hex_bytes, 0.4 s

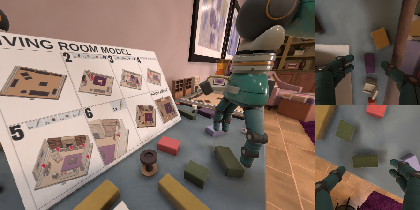R 169 159 216, 0 100 0, 12 0 99, 95, tips 0 -57 146, 12 56 146, -12 55 147. L -385 132 299, 1 100 0, -74 0 68, 57, tips 0 38 145, 12 -37 146, -12 -37 146. Base. Camera 228, 0 33 94, 100 0 0

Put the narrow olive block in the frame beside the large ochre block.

8008008008008008003DA8008008008008008008008008007488769317DF7FC6E38A8800800800800800800800800800800800800
